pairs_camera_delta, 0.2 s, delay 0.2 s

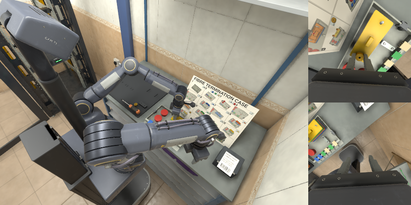R 162 228 665, -2 65 76, 27 74 -62, 56. L 142 92 1024, -3 65 76, -29 72 -63, 24. Base. Camera 902, 2 -65 -76

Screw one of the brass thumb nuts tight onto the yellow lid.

R: position x=+0 y=+0 z=+0 | L: position x=+1 y=+0 z=+1 rotation rx=-1.4 ry=+33.1 rz=+38.3 grip=-10 | base forward=+0 left=+0 turn_left=+0.0
